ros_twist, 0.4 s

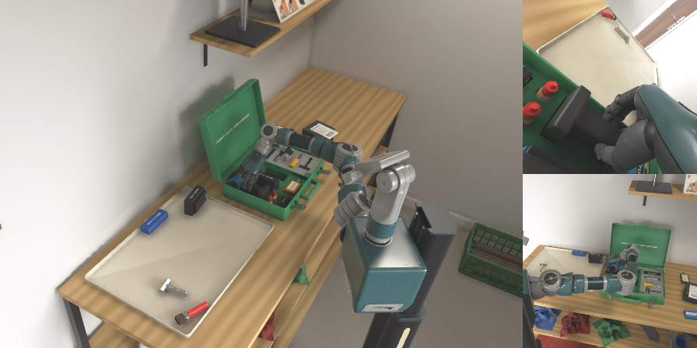R 339 -585 80, 16 2 -99, 54 83 11, 28, tips 15 24 124, 24 67 125, 6 68 125, -10 43 56, -22 42 51. Base. Camera 489 841 1284, -10 -77 -62, -99 8 7

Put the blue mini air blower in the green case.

twist: {linear: {x: 0.001, y: -0.004, z: -0.023}, angular: {x: 0.04, y: -0.01, z: 0.01}}
gripper: {position: 0.013}
thumb: {thumb_x: 0.000, thumb_y: 0.000, thumb_z: 0.000}
index: {index_x: 0.000, index_y: 0.000, index_z: 0.000}
middle: {middle_x: 0.000, middle_y: 0.000, middle_z: 0.000}
ring: {ring_x: 0.000, ring_y: 0.000, ring_z: 0.000}
little: {little_x: 0.000, little_y: 0.000, little_z: 0.000}
cmd_vel: {linear: {x: 0.000, y: 0.000}, angular: {z: 0.000}}
